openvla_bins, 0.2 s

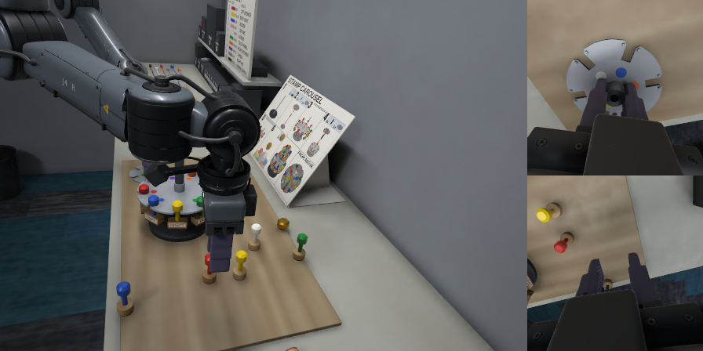R -69 119 536, -11 87 48, 20 49 -85, 34. L -326 -21 1028, -11 87 48, -15 46 -88, 23. Base. Camera 537, 11 -87 -48

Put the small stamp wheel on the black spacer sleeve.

128 128 128 128 128 128 91 129 117 122 128 128 128 1 128 128 128
